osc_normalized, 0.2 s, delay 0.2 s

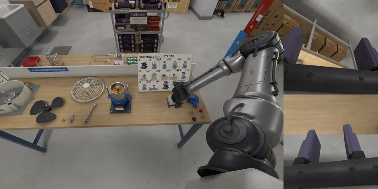R 218 -540 152, 13 -22 -97, -77 -64 4, 43. L 580 193 589, 1 -2 -100, -56 -83 1, 94. Base. Head -62 52. Camera 195 -66 805, 29 -54 -79, -88 -47 0

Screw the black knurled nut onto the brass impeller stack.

[-0.261, -0.100, -0.125, 0.084, 0.057, 0.023, 0.08, 0.000, 0.000, 0.000, 0.000, 0.000, 0.000, -1.00, 0.000, 0.000, 0.000, 0.000, 0.000]
